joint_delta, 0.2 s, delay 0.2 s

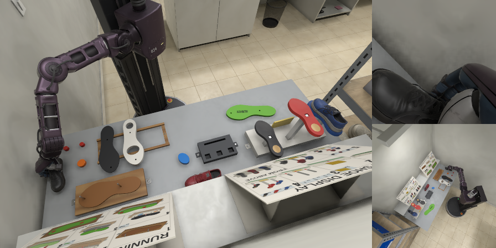R joints 15 104 -66 67 82 -51 102, 167 -739 844, 1 0 -100, -49 -87 0, 31, tips 13 16 105, 18 60 105, 3 59 105, -11 58 102, -23 56 92. Torso joints 603. Base. Camera 808 -576 1640, -37 40 -84, 78 63 -4

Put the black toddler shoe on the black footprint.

R516615494607516560406484t500510498i500494499m501495499r500498499l500498500 T499 B500500500
